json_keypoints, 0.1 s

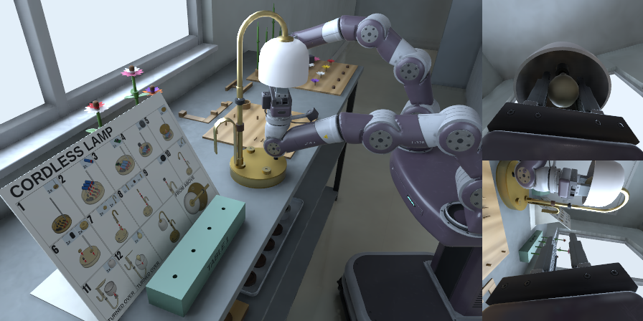R 545 -221 1017, 42 91 -6, -26 18 95, 27. L 537 8 1106, 0 0 100, 3 -100 0, 46. Base. Camera 637 920 1421, 0 -84 -55, -100 0 0
{"right": {"points": [494.5, -330.0, 1023.7, 550.9, -225.6, 994.6, 538.9, -217.1, 1038.7]}, "left": {"points": [536.2, 8.6, 985.9, 537.5, -24.7, 1105.7, 535.7, 40.9, 1106.0]}, "base": [0.0, 0.0, 0.000]}

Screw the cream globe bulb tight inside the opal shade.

{"right": {"points": [494.6, -330.0, 1023.8, 551.0, -225.6, 994.6, 539.0, -217.1, 1038.8]}, "left": {"points": [535.0, 10.5, 989.9, 536.2, -20.6, 1109.8, 534.5, 40.5, 1110.1]}, "base": [0.1, -0.2, 0.000]}
